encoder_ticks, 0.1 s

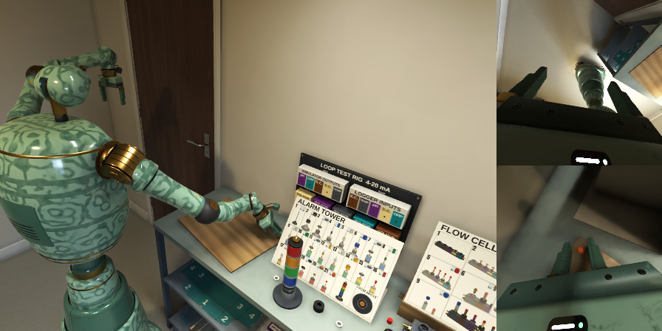R joints 32 42 -28 52 27 -68 -83, 492 -634 43, 23 -62 -75, -93 -36 1, 29. L joints 130 37 -111 71 160 -126 76, 518 286 507, 0 0 -100, 0 -100 0, 110. Torso joints 420. Base. Camera -561 -900 943, 82 34 -46, 40 -91 4
2411,2528,1732,2636,2353,1274,1107,29,3524,2472,784,2858,3870,617,2907,110,420,0,0,2048

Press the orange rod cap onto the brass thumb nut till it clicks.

2419,2515,1720,2598,2334,1309,1104,29,3524,2472,784,2858,3870,617,2907,110,420,0,0,2048
